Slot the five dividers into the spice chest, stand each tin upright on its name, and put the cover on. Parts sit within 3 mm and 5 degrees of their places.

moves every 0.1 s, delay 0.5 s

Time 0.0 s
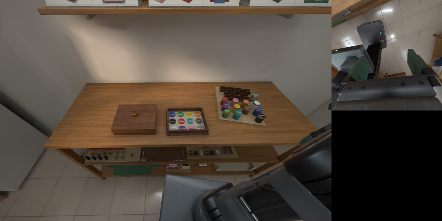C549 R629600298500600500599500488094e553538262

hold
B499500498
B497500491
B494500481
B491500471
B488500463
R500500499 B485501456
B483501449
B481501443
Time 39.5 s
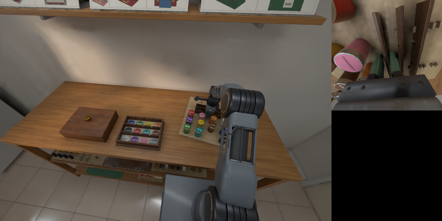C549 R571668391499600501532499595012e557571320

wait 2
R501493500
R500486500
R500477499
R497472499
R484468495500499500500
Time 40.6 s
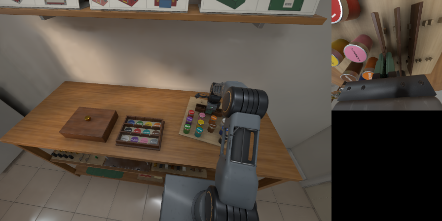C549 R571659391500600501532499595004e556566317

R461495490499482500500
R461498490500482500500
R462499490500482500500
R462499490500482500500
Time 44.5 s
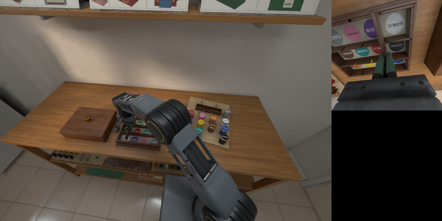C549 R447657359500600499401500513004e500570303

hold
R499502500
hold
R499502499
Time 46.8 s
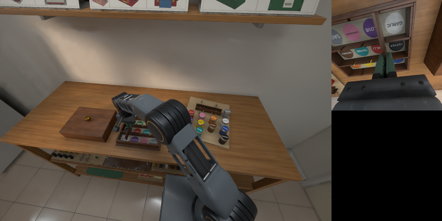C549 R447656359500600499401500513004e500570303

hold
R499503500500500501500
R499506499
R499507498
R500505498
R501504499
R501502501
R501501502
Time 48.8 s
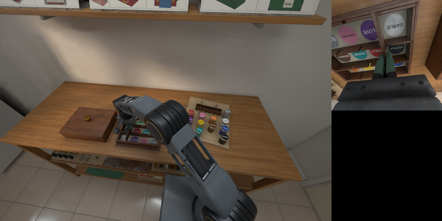C549 R447660358499600499401499513004e500571303

R501507499
R501507499500499499500
R500505499
R500504500500500500500
R500503501
R499502500
R499501499
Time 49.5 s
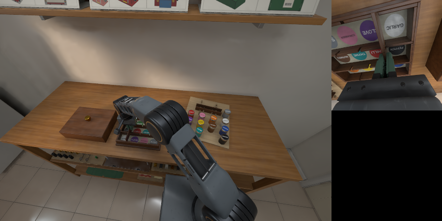C549 R447661358499600499401500512004e499572304

R500500500
R500501501
R500501500
R499501499
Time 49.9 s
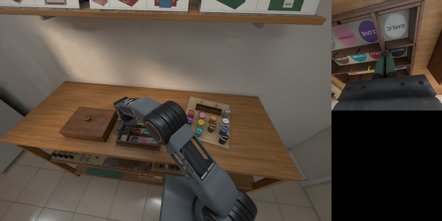C549 R447663358500600499401500512004e499573304

hold
R500501500
hold
hold
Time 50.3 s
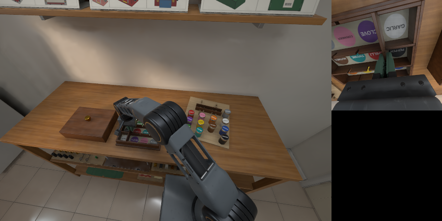C549 R446664358500600499401500512004e499573304

hold
hold
R500502500
R501505500
R501506500
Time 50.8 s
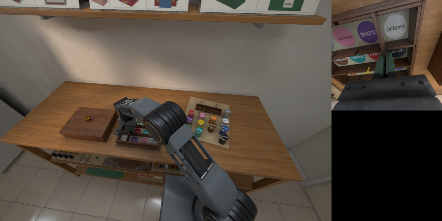C549 R446664358500600499401500512004e499573304

R500505500
R500504500
R500505500
hold
hold
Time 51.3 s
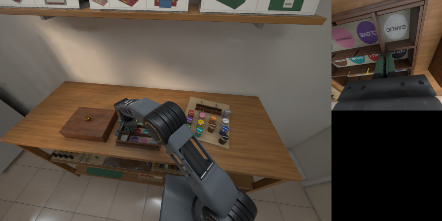C549 R447666358500600499401500512004e498574305

R500502500500500500510
hold
hold
hold
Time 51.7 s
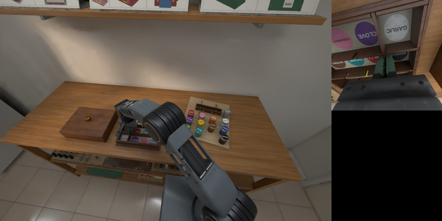C549 R446667358500600499401500512004e498574305

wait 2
R501495500
R501485500
R504473501500500500504
R512464504
R524463507500502500500
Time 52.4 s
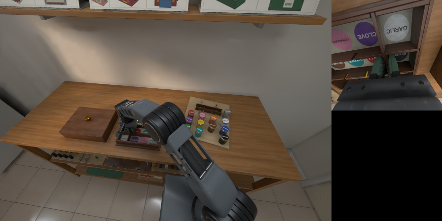C549 R447668358500600499401500512014e498575305

R536470510500506500500
R541479512500510500500
R541487513500515500500
R539492512500517499500
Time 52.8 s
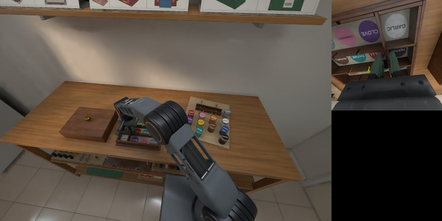C549 R448659359500600499401500512018e501569303

R538495511500518499500
R537496511500518500500
R537497512500517500500
R537499512500517499500
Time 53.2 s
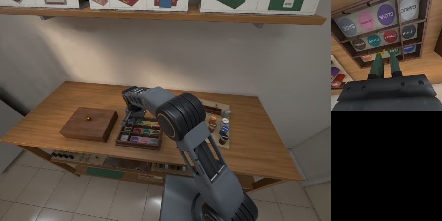C549 R463647364499600500403499524018e512560302

R537499512500518499500
R538500511500518500500
R538501511500518500500
R537501511500517499500
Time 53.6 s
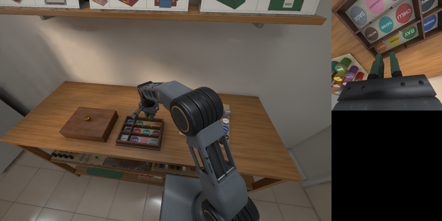C549 R480645369499600500413499549018e520557302

R536501512500517499500
R537502512500518500500
R538502512500518500500
R537502512501517500500
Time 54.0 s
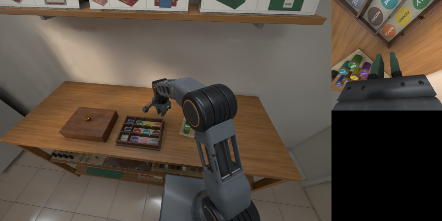C549 R499645375499600500432500573018e526555304

R537502512501517500500
R537502511500518500500
R538502511500518499500
R538502512500518499500
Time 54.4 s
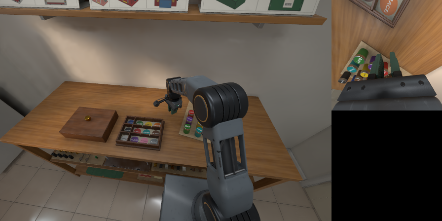C549 R516646380500600500454500589018e533556306

R537502512500517500500
R537502511500517500500
R537501511500518500500
R538502512501518500500
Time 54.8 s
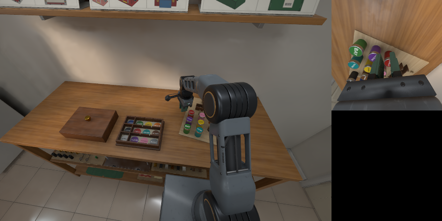C549 R530646384499600500477500597018e539557309

R539503513501517500500
R541506513500516500500
R542511513500512499500
R537516512500507499500
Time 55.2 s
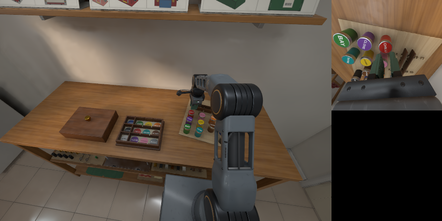C549 R547647389500600500504500600018e546560313

R524519508
R511517504
R503509501
hold
